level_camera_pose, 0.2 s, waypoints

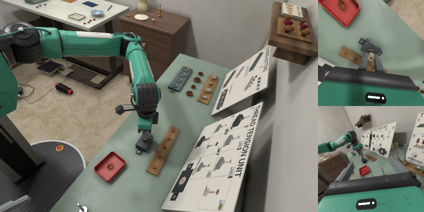R -242 488 84, 81 7 58, 56 17 -81, 110. L -8 607 430, 0 100 0, 3 0 100, 19. Camera 695, 6 72 69, 100 -8 0
R440622271581507558556517419110 L498652358500600500503500600019

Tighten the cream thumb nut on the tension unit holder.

L498652358500600500497500600000
